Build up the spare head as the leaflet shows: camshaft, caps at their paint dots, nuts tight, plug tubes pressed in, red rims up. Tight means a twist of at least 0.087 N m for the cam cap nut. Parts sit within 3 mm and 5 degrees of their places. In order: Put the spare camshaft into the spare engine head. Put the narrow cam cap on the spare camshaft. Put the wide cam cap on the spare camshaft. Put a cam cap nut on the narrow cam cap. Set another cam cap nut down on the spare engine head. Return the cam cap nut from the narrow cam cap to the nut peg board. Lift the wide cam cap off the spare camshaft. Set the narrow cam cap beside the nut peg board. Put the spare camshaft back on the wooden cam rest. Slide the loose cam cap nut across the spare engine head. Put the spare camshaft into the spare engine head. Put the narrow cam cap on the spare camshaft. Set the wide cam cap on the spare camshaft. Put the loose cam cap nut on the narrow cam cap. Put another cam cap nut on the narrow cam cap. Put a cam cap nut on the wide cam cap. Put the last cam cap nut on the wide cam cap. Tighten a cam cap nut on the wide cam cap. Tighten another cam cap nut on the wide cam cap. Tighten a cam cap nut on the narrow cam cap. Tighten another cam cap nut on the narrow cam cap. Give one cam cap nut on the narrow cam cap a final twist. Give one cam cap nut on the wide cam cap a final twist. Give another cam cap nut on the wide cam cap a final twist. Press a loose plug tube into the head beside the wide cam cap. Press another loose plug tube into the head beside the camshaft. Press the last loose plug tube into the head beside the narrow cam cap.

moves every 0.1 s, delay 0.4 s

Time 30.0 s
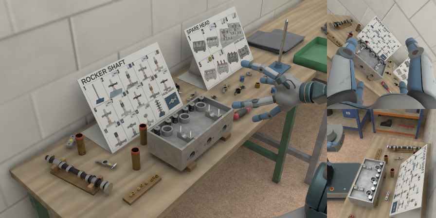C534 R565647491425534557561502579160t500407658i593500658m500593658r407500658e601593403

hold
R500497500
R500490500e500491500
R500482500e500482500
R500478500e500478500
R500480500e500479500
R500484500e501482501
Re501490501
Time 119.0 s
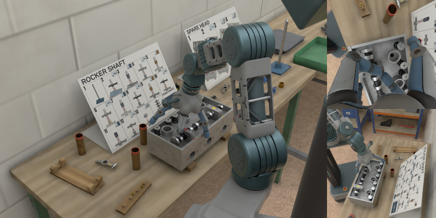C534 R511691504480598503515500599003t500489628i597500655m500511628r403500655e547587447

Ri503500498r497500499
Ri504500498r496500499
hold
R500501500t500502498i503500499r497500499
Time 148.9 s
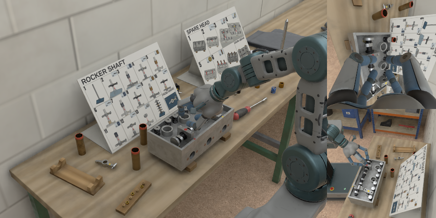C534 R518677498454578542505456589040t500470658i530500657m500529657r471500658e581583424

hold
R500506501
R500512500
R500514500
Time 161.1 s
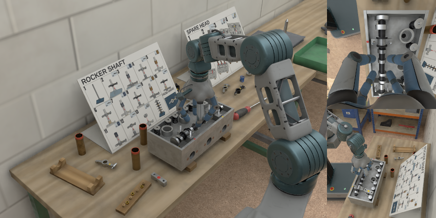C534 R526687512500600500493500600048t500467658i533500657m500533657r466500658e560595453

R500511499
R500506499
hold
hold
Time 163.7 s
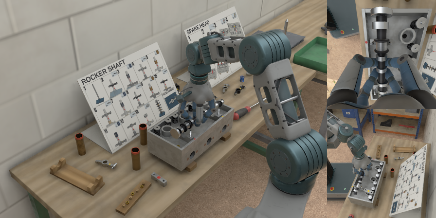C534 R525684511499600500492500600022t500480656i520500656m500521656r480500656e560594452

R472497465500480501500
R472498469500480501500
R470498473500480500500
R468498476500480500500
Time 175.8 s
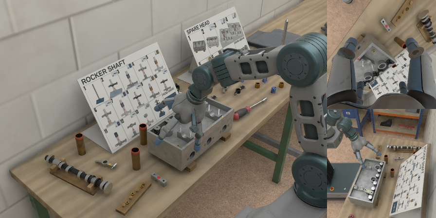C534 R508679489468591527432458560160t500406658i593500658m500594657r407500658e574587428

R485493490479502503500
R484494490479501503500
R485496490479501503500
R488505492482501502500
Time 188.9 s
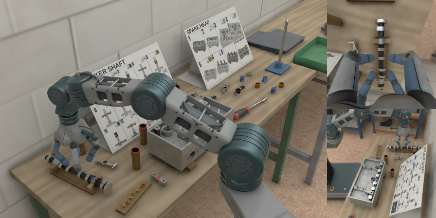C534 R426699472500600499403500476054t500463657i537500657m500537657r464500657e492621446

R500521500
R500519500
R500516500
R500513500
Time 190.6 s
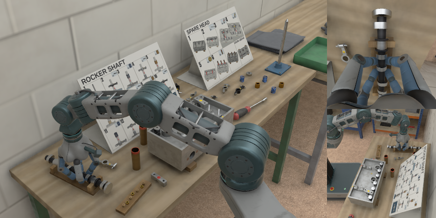C534 R426715472500600500403500476027t500478659i524500659m500524659r477500659e489627446

Ri469500480m500470481
hold
Rt500519490i470500481r530500481
R499494500
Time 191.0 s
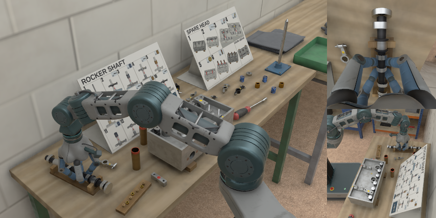C534 R426716472501600500403501476022t500480656i520500656m500520656r480500656e489628446

R500484500
R501471500
R507458499501502501500e513480497
R515449499501505500500
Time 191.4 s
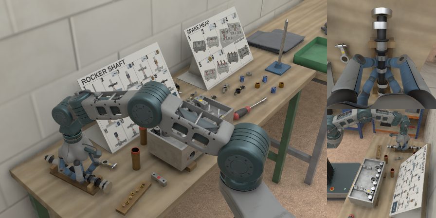C534 R426716472501600500403501476021t500480655i520500656m500520656r480500656e489628446

R528453498500510500500
R540464497500514500500
R548474496500516500500
R551477496500517500500
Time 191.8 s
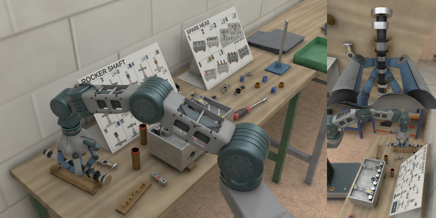C534 R429701472501600500402501480021t500480655i520500656m500520656r480500656e494620445

R552480497500518500500
R552481498500519500500e547479494
R552482501500520500500e545480494
R551484503500521500500e542481494
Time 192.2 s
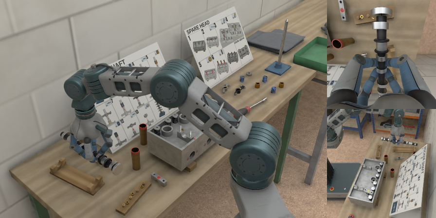C534 R445691471501600500400501499021t500480655i520500656m500520656r481500656e512606444

R548487505500522500500
R547489507500522499500
R544491509500522499500
R541493511501522500500
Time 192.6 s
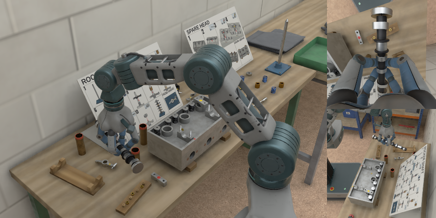C534 R467684472500600501404500527021t500480655i520500656m500520656r481500656e531597441

R539493513501521500500
R539493516501521500500
R537495520501522500500
R536495523500522499500
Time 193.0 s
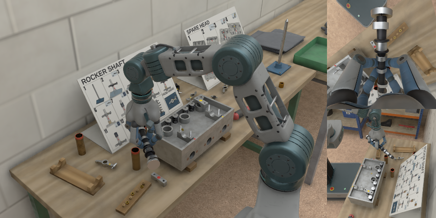C534 R488681476501600501420500560021t500480655i520500656m500520656r481500656e545592440

R535495526500522499500
R534496530501522500500
R532496535502522500500e511506512
R531496539502521500500
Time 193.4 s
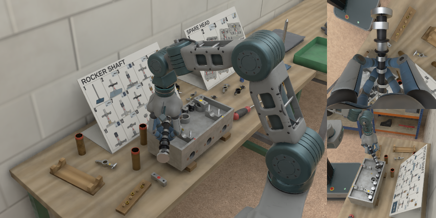C534 R504680485501600501443500582021t500480655i520500656m500520656r481500656e554590440

R529498538501520500500t500517491m500470481
R526500535501519500500
R518504524502513499500
R509507511502506499500
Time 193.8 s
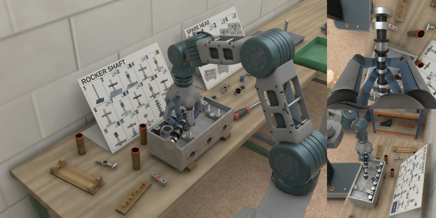C534 R516679498502600501469500595021t500480655i520500656m500520656r481500656e559592446

R502504503
R500500500
hold
hold
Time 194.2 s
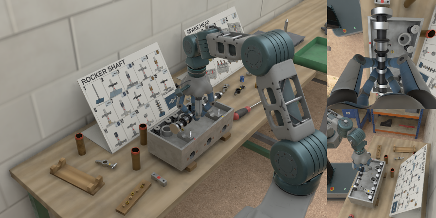C534 R526682511502600501492499600021t500480655i520500656m500520656r481500656e560595452

hold
hold
R499503499500501499500
R499510499500501498500
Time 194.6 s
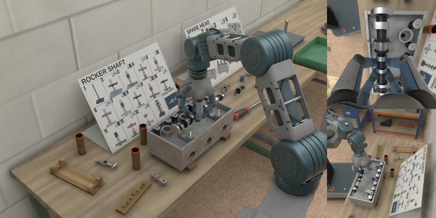C534 R526683512502600501493499600021t500480655i520500656m500520656r481500656e560595452

R499513499
R500512499
R500511499
R500510499
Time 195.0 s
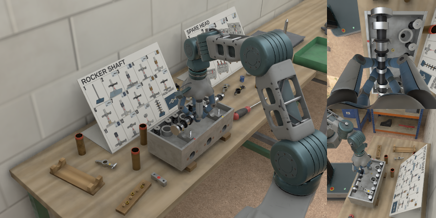C534 R526685511503600501493499600021t500480655i520500656m500520656r481500656e559596453

R500508500
R501505499
R500504499
R500504499
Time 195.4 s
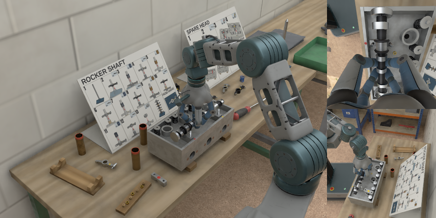C534 R525692511504600501493499600021t500480655i520500656m500520656r481500656e558598455

hold
R500498500
hold
Ri471499481m500470480r530499480
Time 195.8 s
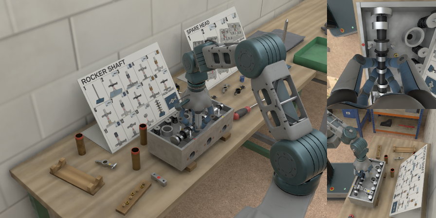C534 R525696511504600501493499600021t500480655i520500656m500520656r481500656e557599456

R500500500500500500500t500512494i478499487m500477486r523499486
Rt500504498i492500496m500492496r508500496
Rt500499500i501500500m500501500r499500500
Rt500497500i504500500m500504500r497500500
Rt500495500i505500500m500505500r495500500
Rt500492501i508500501m500508501r491500501
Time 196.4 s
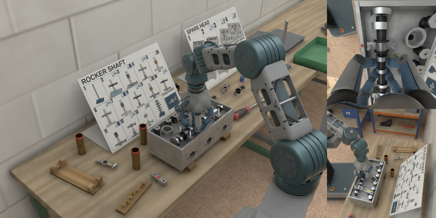C534 R525697511503600501493499600020t500481655i519500655m500519655r481500656e557599456

Rt500490502i508500501m500509501r490500501
Rt500495502m500505501r493500501
Ri503500501r498500500
hold
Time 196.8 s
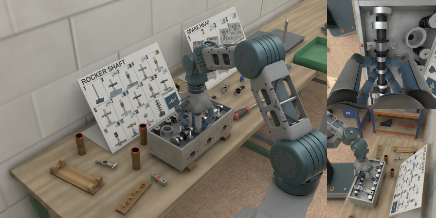C534 R525696511503600501493499600031t500475656i525500656m500525656r475500656e557599456

Rr501500500
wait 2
R500488500
R500474499e506496492
R497461495501500501500e509489484
R493455489503500504500
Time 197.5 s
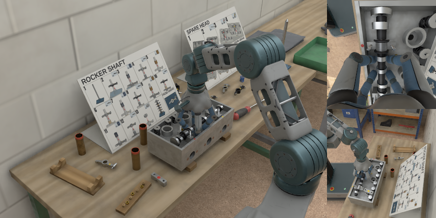C534 R525696511504600501493499600042t500470657i531500657m500530657r470500657e557599456

R484460477507501508500
R477471465510501512500
R471483457513500515500
R468493455514500516500
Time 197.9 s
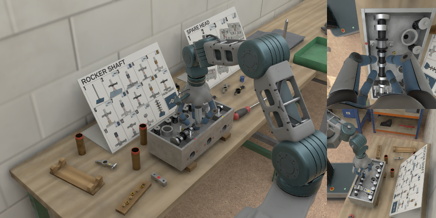C534 R524682509501600504493496600042t500470657i531500657m500530657r470500657e561594449

R468503455514500517500
R469512456513500517500
R472524459512501515500
R474534463511501514500
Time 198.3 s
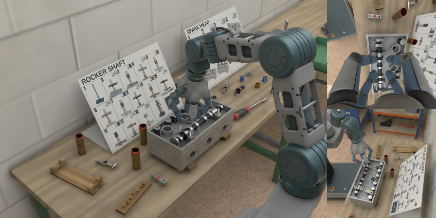C534 R514673495484597519496480598041t500470657i531500657m500530657r470500657e571585430

R478542469509500512500e479508496
R484546476508499509500
R491546485505499505500
R495542494
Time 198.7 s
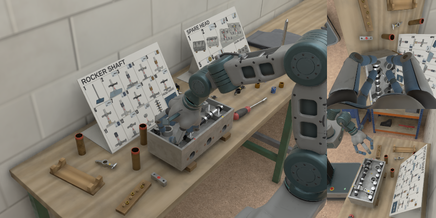C534 R500682476461584538505461592041t500470657i531500657m500530657r470500657e574583421

R499533499500500501500
R501522499
R501511499
R500504500
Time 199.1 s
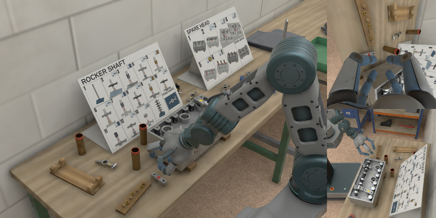C534 R495698469454577543508455589041t500470657i531500657m500530657r470500657e559589423

hold
hold
R499508500
R499515501
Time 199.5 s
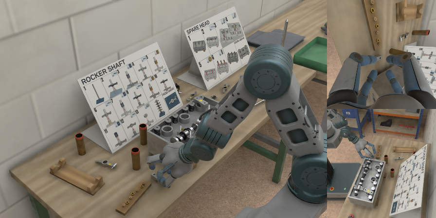C534 R495706468453577544509455589041t500470657i531500657m500530657r470500657e554592425

R499517501
R500515500
R501514500
R501513500
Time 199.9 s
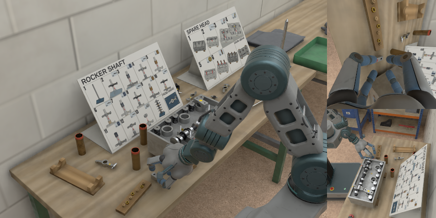C534 R495710469453577543509455589041t500470657i531500657m500530657r470500657e552594426

R500508500
hold
hold
Rt500506500i494500500m500495500r505500500
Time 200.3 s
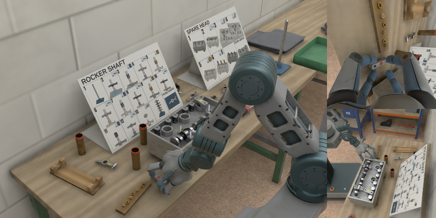C534 R495716469453577543509455589041t500470657i531500657m500530657r470500657e547599428

Rt500512500i488500500m500489500r511500500
Rt500512500i488500500r512500500
Rt500512500i488500500m500489500r512500500
Rt500502499i495500499m500494500r502500499
Rt500507496i493500496m500494496r511500494
